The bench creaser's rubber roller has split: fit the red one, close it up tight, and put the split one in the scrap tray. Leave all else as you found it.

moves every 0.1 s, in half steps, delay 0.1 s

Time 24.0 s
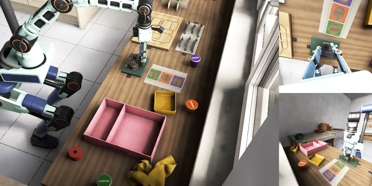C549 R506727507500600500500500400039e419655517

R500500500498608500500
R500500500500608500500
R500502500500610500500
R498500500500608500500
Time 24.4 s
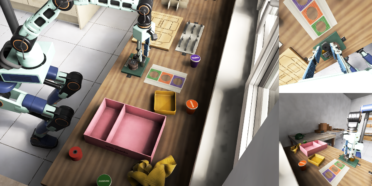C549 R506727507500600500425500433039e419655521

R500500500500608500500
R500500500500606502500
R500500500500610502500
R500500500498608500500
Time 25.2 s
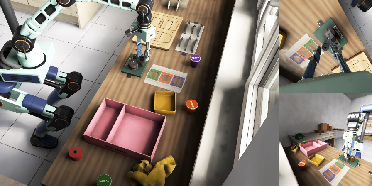C549 R506727507500600500439500579039e420656529

R500502502500606502500
R500510500500586500500
R500520500500558500500e505506520
R500518498498530500500e507510522
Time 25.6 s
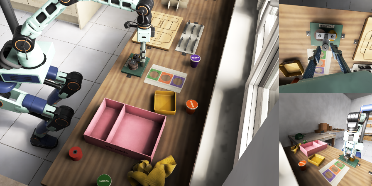C549 R506728507500600500510500600039e421657532

Re503506514
R500500500500500500500
R500500500500498500478
hold
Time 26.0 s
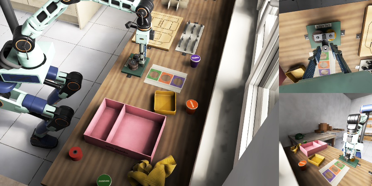C549 R506730507500600500523500597039e422659535

R500500500500500500500
hold
hold
hold
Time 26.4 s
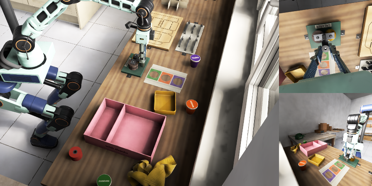C549 R506730507500600500522500597028e422659535

R500498500500498500500
R500498500500464500500
R500498500500420500500
R500498500500398500500
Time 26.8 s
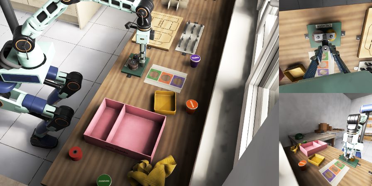C549 R506730507500600500512500599027e422658534

R500498500502392500500
R500498500502392500500
R500498500502394498500
R500498500502394500500
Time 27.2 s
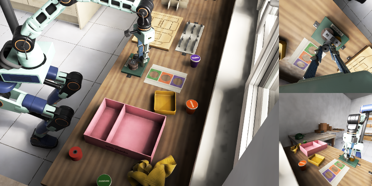C549 R506730507500600499437500578027e421657531

R500498500502394500500
R500496500502392500500
R500496500502392500500
R500496500502394498500
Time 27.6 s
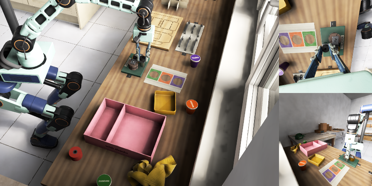C549 R506730507500600500400500509027e420656527

R500496500502394498500
R500496500502394500500
R500496500502392500500
R500496500502394498500
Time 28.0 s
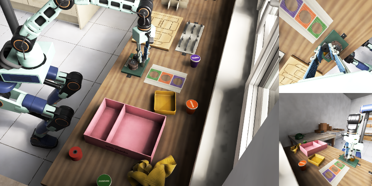C549 R506730507499600500425499434027e420656523

R500496500502394498500
R500496500502392500500
R500494500502392500500
R500494500502392500500
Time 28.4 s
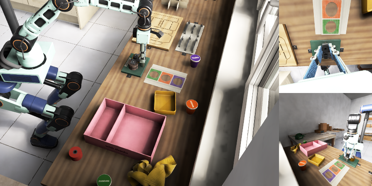C549 R506730507500600499496499400027e419655519

R500494500502392500500
R500494500502394500500
R500494500502394500500
R500494500502394500500
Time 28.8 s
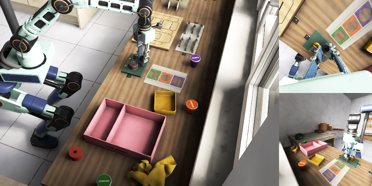C549 R506730507500600499570500428027e418655516

R500494500502394500500
R500494500502394500500
R500494500502392500500
R500494500502392500500
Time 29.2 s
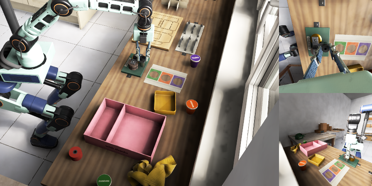C549 R506730507500600500600500501027e418656512

R500492500500394500500
R500492500500392498500
R500492500502394498500
R500492500502408500500
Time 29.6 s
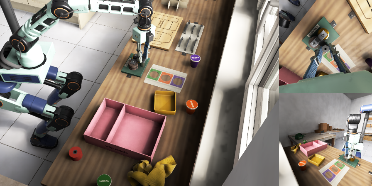C549 R506730507500600500569501573027e418657508

R500492500502426500500
R500492500502436498500
R500492500502448498500e498506476
R500492500500474500500e501508480
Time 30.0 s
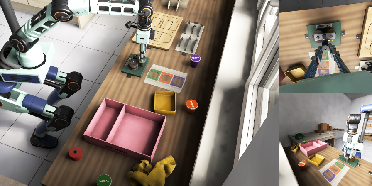C549 R506730507500600500515500599027e418658505

hold
hold
hold
R500492500502500498512
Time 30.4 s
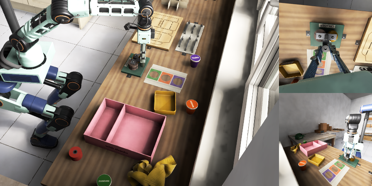C549 R506730507499600500503500600027e418659502

hold
hold
hold
R500500500500508502500
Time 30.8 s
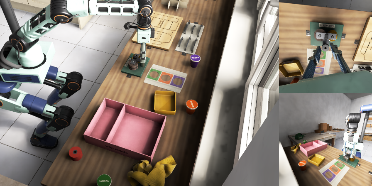C549 R506729507501600500503500600039e418658502

R500490500500524502500
R500486500498548500500
R498490500498578500500
R498498502500600502500
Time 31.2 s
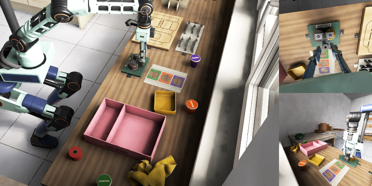C549 R506727507500600500529500596039e418658504

R500500500500608502500
R500500500500608500500
R500500500498608500500
R500500500498608500500
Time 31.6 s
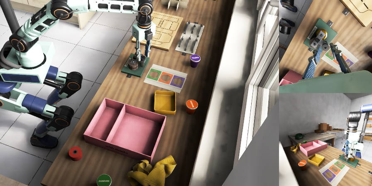C549 R506727507500600500590500544039e418657507

R500500500500610500500
R500500500500610500500
R500500500500608502500
R500500500500608502500
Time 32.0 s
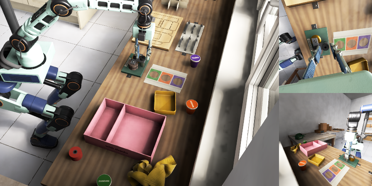C549 R506727507500600500593500464039e418656511

R500500498498608500500
R500500500498610500500
R500498502500610500500
R500500500500608500500
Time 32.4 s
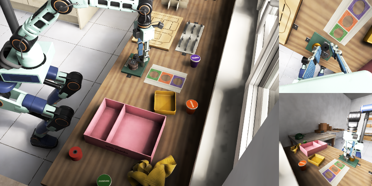C549 R506727507500600500537500407039e418655515

R500500500500608500500
R500500500500608502500
R500500500500608502500
R500502500500610500500
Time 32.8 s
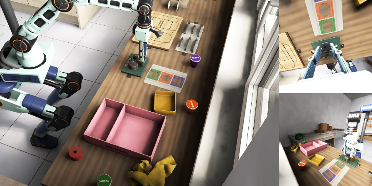C549 R506726507500600500457500410039e419655519

R500500500498608500500
R500500500498608500500
R500500500500608500500
R500500498500610500500
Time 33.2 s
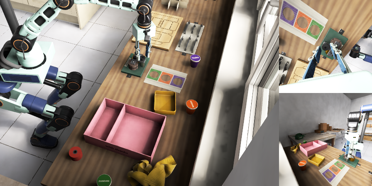C549 R506727507500600500405500470039e419655523

R500500500500608502500
R500500502500606502500
R500500500500610500500
R500500500498608500500
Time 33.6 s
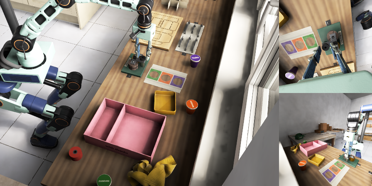C549 R506727507500600500413500550039e420656526

R500500500498608502500
R500500500500610500500
R500500498500608500500
R500504500500594500500
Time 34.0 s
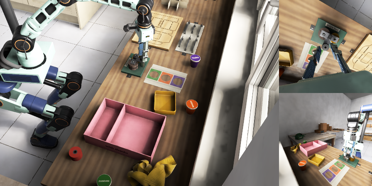C549 R506727507500600500478500598039e421656530

R500518500500566502500
R500522500500538500500e508512524
R500514500498516500500e506510524
hold
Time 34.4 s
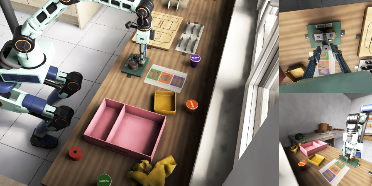C549 R506730507500600500522500597039e422658533

hold
R500498498500500500478
hold
R500500500
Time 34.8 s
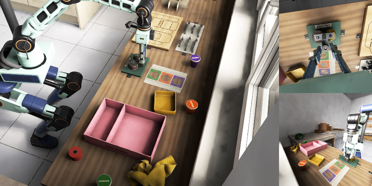C549 R506730507500600500523500597033e422659535

hold
hold
hold
R500500500500482500500
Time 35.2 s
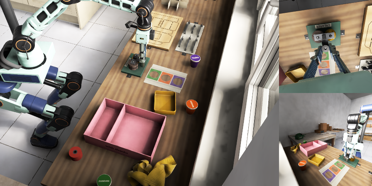C549 R506730507500600500523500597027e422659535

R500500500500442500500
R500500500502408500500
R500500500502396500500
R500500500502394498500
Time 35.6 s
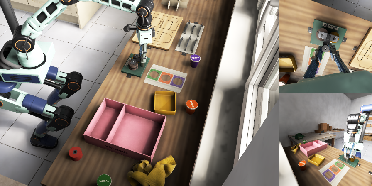C549 R506730507500600500474500597027e422658533

R500500500502392498500
R500498500502392500500
R500498500502394500500
R500498500502394500500
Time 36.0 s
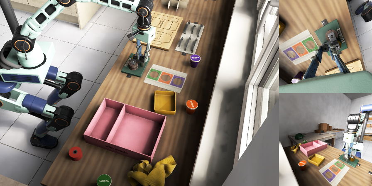C549 R506730507500600499412500547027e420656529

R500498500502392500500
R500498500502392500500
R500498500502394500500
R500498500502392500500
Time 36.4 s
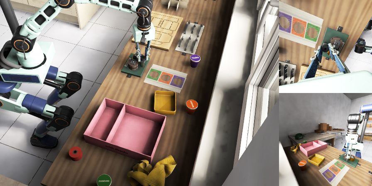C549 R506730507500600499405500469027e419655526

R500498500502394500500
R500498500502394500500
R500498500500394500500
R500496500500392500500
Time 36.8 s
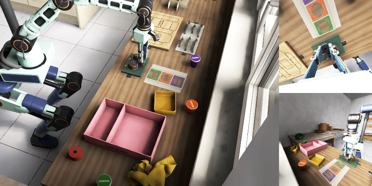C549 R506730507500600500457500410027e419655522

R500496500502392500500
R500496500502392500500
R500496500502394500500
R500496500502392500500
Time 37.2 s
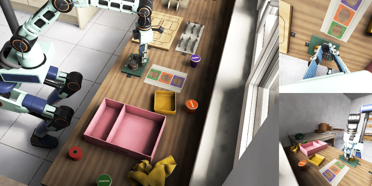C549 R506730507500600500536500407027e419655518

R500496500502394500500
R500496500502394500500
R500496500502394500500
R500496500502392500500
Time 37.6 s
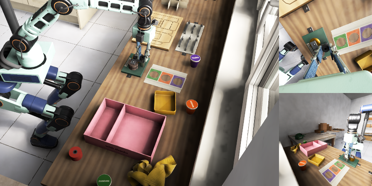C549 R506730507500600499592500461027e418655514

R500494500502394500500
R500494500502394500500
R500494500502394500500
R500494500502394500500
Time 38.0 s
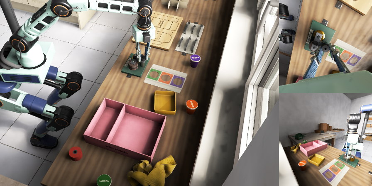C549 R506730507500600499592500540027e418656510

R500494500502392500500
R500502500500400502500
R500502500500418502500
R500500500500434500500
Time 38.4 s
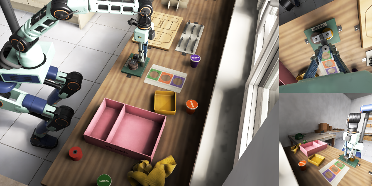C549 R506729507500600500539500592027e418657507

R500502500502440500500e499506480
R500502500502460500500e500510476
R500500498500484500500
hold
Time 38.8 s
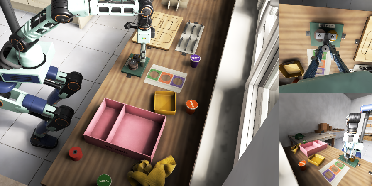C549 R506729507500600500503500600027e418659503

hold
R500496500
R500494502
hold
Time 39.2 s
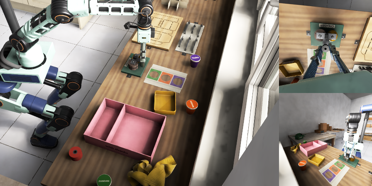C549 R506728507500600500503500600027e418659503

R500498500
hold
hold
R500492500
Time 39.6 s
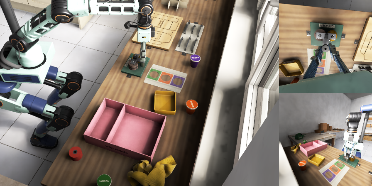C549 R506728507500600500503500600027e418659503

R500484498500506500500
R498474494500534500500
R493470482500564500500
R476478445500588500500
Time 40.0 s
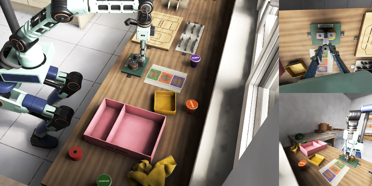C549 R506724506500600500521500598027e418658504

R460494408500600500500
R453502391500606500500
R457512397500606502500
R467544422498606502500
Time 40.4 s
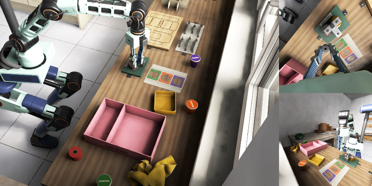C549 R497722487500600500582499557027e411653500

R479576453498602502500e491500487
R491586481498586500500
R498580494500566500500
R500554502500536500500
